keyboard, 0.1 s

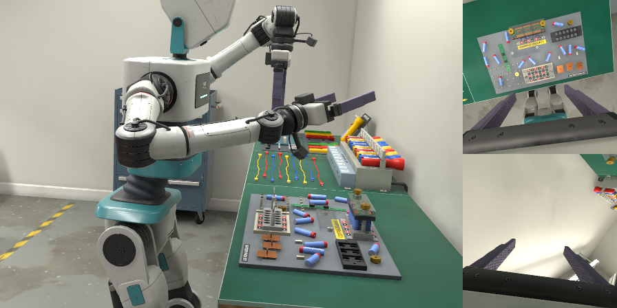R 302 123 1447, 80 -25 54, -53 14 84, 128. L 146 185 1693, 0 100 0, -16 0 -99, 128. Base. Camera 554, 1 19 98, 100 -5 0

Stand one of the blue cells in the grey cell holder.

R> d19 f24 w3 i8 e2 j9
